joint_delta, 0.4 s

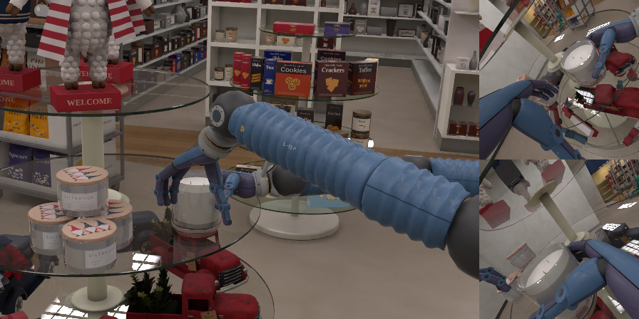R joints 85 7 -77 77 18 -35 146, 901 336 71, 26 95 -16, 97 -26 0, 116, tips 15 -27 139, 23 109 142, 5 109 143, -11 111 138. L joints -48 123 60 84 104 -61 9, 816 479 106, -1 1 -100, -97 26 2, 116, tips 15 34 135, 23 -120 137, 6 -121 137, -11 -120 132. Torso joints 362. Camera 248 1504 588, 41 -86 -30, -90 -44 4

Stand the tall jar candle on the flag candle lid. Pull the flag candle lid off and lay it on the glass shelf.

R496526504532505493496500t500485492i500515492m500516491r500517489 L500500500500500500501500t500502499i500500500m500500500r500500500
